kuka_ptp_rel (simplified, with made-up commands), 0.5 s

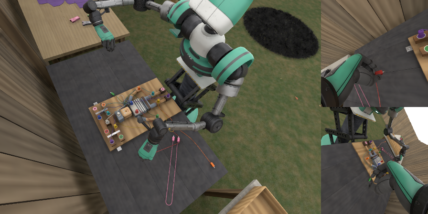R joints 75 72 -60 86 122 -95 -99, 454 -345 224, 19 8 -98, -39 92 0, 11, tips 22 31 124, 21 63 126, 5 50 120, -9 33 67, -20 34 60. L joints 32 27 -18 98 8 -89 36, 567 286 82, -5 7 -100, -93 -37 2, 2, tips 22 -34 125, 22 -58 125, 5 -45 116, -9 -33 67, -20 -34 60. Torso joints 281. Base. Camera 671 409 928, -34 -33 -88, -83 55 12

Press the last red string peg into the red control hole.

R: PTP_REL {A1 0.02, A2 0.03, A3 0.02, A4 0.07, A5 0.01, A6 0.00, A7 0.05}
R: GRIP(11.3)
L: PTP_REL {A1 8.55, A2 -0.50, A3 -12.85, A4 -5.92, A5 8.39, A6 11.40, A7 -26.70}
L: GRIP(0.6)
